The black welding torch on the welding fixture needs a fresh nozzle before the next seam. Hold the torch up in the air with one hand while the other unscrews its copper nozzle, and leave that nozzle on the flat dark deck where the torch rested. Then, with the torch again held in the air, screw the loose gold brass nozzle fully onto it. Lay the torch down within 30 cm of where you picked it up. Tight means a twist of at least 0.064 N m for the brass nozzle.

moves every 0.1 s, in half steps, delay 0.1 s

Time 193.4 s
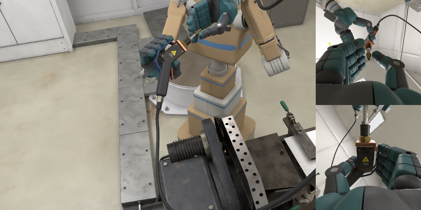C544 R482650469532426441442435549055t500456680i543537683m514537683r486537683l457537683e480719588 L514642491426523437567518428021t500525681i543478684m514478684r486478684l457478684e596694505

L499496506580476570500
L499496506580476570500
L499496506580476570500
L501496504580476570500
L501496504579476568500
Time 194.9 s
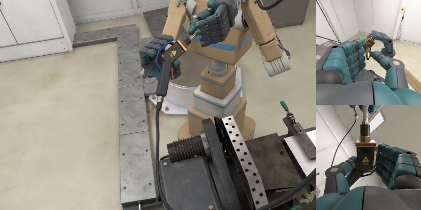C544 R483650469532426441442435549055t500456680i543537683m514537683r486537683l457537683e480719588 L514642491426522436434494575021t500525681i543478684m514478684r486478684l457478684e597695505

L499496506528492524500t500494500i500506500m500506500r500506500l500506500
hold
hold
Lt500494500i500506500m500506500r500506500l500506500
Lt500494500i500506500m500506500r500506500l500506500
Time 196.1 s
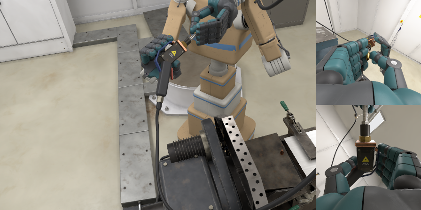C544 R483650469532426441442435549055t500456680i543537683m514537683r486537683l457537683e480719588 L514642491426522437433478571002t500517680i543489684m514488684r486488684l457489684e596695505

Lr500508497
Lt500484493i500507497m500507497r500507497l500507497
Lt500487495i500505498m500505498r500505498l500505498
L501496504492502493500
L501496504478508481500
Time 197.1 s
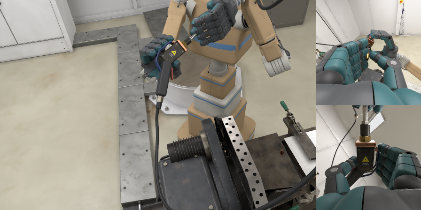C544 R483650469532426441442435549055t500456680i543537683m514537683r486537683l457537683e480719588 L514642491426522437447539575002t500516680i543489683m514489683r486489683l457489683e597695505

L499494506431522442500
L500496507430522440500
L502496506431522439500
L502496506430522438500
L499494506429522439500
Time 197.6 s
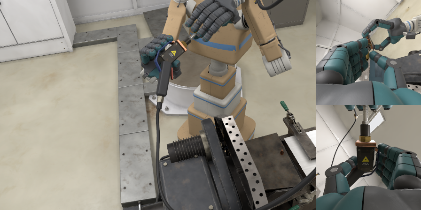C544 R483650469532426441441435549055t500456680i543537683m514537683r486537683l457537683e480719588 L514642491426522437499594534001t500516680i543489683m514489683r486489683l457489683e597695505

L499494506430522440500
L499496506431522439500
L502496506431522439500
L500494507433520441500
L500494507436520445500
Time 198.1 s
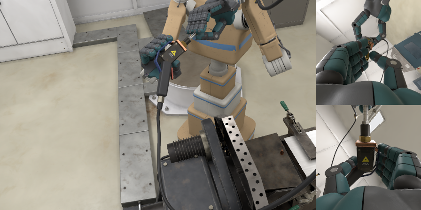C544 R483650469532426441441436549055t500456680i543537683m514537683r486537683l457537683e480719588 L514642491426523437552579467001t500516680i543489683m514489683r486489683l457489683e597694505

L499496506440518447500
L499496506447516453500
L499494506453514461500
L500494507459514466500
L500496507464512469500
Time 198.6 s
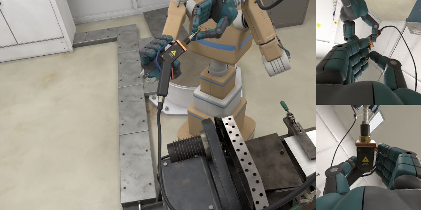C544 R482650469532425441440436549055t500456680i543537683m514537683r486537683l457537683e480719588 L514642491425522437567528431001t500516680i543489683m514489683r486489683l457489683e597694505

L500496507471508475500
L499496506477506480500
L499496506485504486500
L499496506492502493500
hold
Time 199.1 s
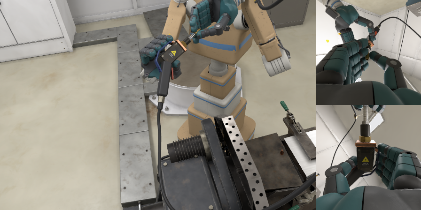C544 R482650469532426441441436549055t500456680i543537683m514537683r486537683l457537683e480719588 L514642491426523437565505425001t500516680i543489683m514489683r486489683l457489683e597694505

hold
Lt500487494i500505498m500505498r500505498l500505498
Lt500495498i500502499m500502499r500502499l500502499
Lt500501500i500499500m500499500r500499500l500499500
Lt500501500i500498500m500498500r500498500l500498500
Lt500501500i500498500m500498500r500498500l500498500
Lt500502500i500497500m500497500r500497500l500497500
Lt500505500i500493500m500492500r500493500l500493500
Lt500512500i500488500m500488500r500488500l500488500
Lt500513499m500488500r500487500
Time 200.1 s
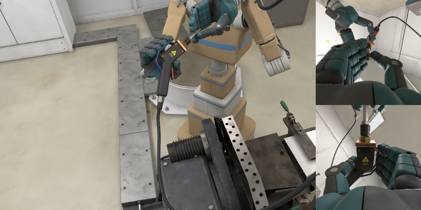C544 R482650469533426441441435549055t500456680i543537683m514537683r486537683l457537683e480719588 L514642491426523437565504425012t500521681i543484683m514484683r486484683l457484683e596694505

Lt500511499m500493500r500492500
R506490511496502501500 Lt500503500r500497500
Lt500499500
hold
hold
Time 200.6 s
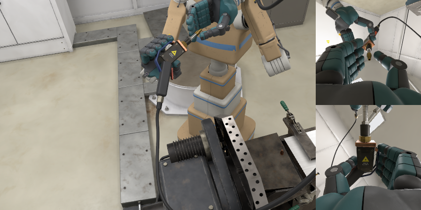C544 R483650469532426441442435549055t500456680i543537683m514537683r486537683l457537683e480719588 L514642491426523437565504425029t500529680i543475683m514475684r486475684l457475683e596694505

hold
L512490516t500506500i500493500m500493500r500493500l500493500
R504492512 L525486526t500512500i500488500m500488500r500488500l500488500
L539486538502502499500t500514500i500486500m500486500r500486500l500486500
L543494543509506498500
L535516539524512495500t500507500
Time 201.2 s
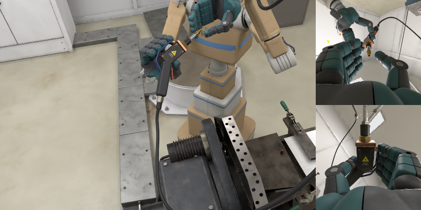C544 R483650469532426441442435549055t500456680i543537683m514537683r486537683l457537683e480719588 L520640496425524438565505424049t500538680i543463684m514463684r486463684l457463684e609687506

L524540532540518490500
L515554526553522490500
R502494509 L512558519562522493500
R505500514495498504500 L513554508569520495500
R512510519494496509500 L516548495572516498500
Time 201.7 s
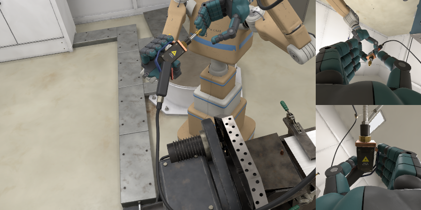C544 R483650469533426441442435549055t500456680i543537683m514537683r486537683l457537683e479719588 L525654503420551468553535423057t500543680i543460684m514460684r486460684l457460684e628684511

R515522524494496512500 L518552471572510503500
R519532528495494516500 L520562447571506504500
R523542533497490522500 L518576431566502505500
R527550539498486527500 L512588420562500506500
R526554541496484528500 L506598428559500508500
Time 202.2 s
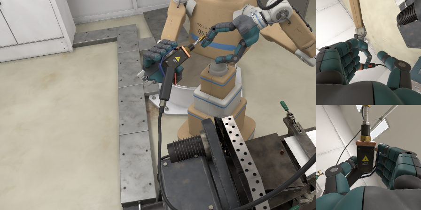C544 R487661474548433443449426545056t500455680i543537683m514537683r486537683l457537683e477725591 L530672490417555511546578458057t500543680i543460684m514460684r486460684l457460684e634697513

R527556542497484530500 L501604439557498512500
R528556544500484530500 L495610446559496518500
R528554544500484530500 L487608457561496524500
R527554545501484532500 L481604464559494525500
R525556543503486530500 L474594472554490525500
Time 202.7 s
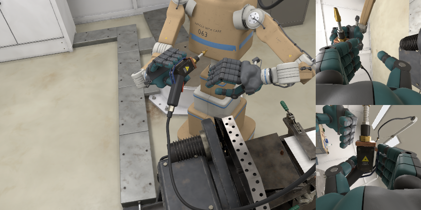C544 R494679484572451451465413536056t500455680i543536683m514536683r486536683l457536683e473729595 L529701474410525535530595511057t500543680i543460684m514460684r486460684l457460684e629722515

R523554543503486530500 L465580484546490521500
R525552543503484530500 L461564495535490516500
R524548542503486528500 L458542501524492512500
R521544537502486526500 L460520507515494506500
R517538532503488523500 L470504510
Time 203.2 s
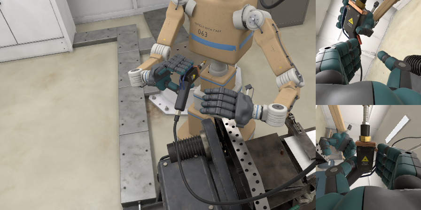C544 R501696494588475459485405527056t500455680i543536682m514536682r486536682l457536682e470732597 L519719470405497532512588546057t500543680i543460684m514460684r486460684l457460684e621739521

R515530529503490520500 L480498510500498500500
R514524525502492519500 L490494507
R513516520501494514500 L499494506500500500500
R509510516500496510500
R504504512499496506500 L501496504
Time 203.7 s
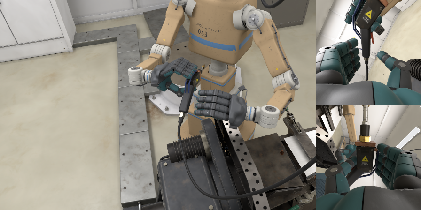C544 R504705499593490466498402522056t500454680i543536682m514536682r486536682l457536682e470733598 L515719471405496531512587547057t500543680i543460684m514460684r486460684l457460684e620740521

R502498509498498504500
hold
hold
R502492506500500503500
hold
